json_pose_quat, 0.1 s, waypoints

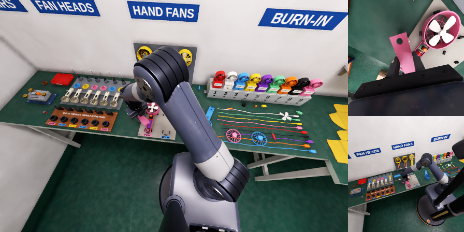R 354 400 74, 0 0 -100, 78 -63 0, 35. Base. Camera 7 163 743, 49 6 -87, 11 -99 0
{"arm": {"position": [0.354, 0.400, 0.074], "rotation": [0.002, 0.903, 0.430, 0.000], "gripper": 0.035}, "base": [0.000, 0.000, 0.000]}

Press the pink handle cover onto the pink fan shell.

{"arm": {"position": [0.351, 0.379, 0.074], "rotation": [0.002, 0.970, 0.242, -0.001], "gripper": 0.029}, "base": [0.001, 0.000, 0.000]}
